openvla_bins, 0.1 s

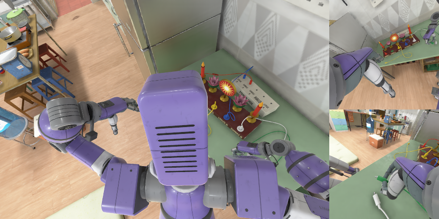R 382 254 815, -8 72 68, -75 -50 44, 1, tips 16 34 106, 18 57 108, 6 45 62, -10 43 56. L -142 39 586, 17 49 85, -63 72 -29, 96, tips 15 12 123, 21 -106 124, 4 -106 125, -13 -107 122. Base. Camera 924, -17 -49 -85

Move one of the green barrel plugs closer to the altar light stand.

125 123 137 130 132 136 0 128 128 128 128 128 128 128 128 128 128 128 128 128 128 128 128 128 128 255 128 128 128 128 128 128 128 128 128 128 128 128 128 128 128
